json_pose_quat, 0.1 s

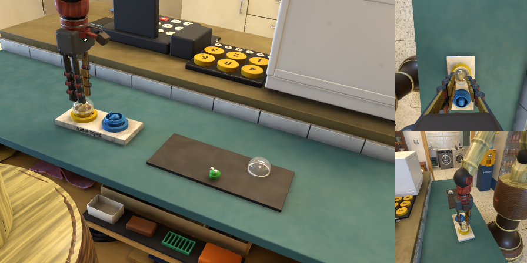R 575 254 96, 1 0 -100, 100 10 1, 30. Camera -111 -365 568, 78 31 -55, 42 -91 8
{"arm": {"position": [0.575, 0.254, 0.096], "rotation": [0.002, 0.672, 0.741, 0.003], "gripper": 0.030}}

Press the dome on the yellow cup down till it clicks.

{"arm": {"position": [0.575, 0.254, 0.094], "rotation": [0.003, 0.672, 0.741, 0.004], "gripper": 0.013}}
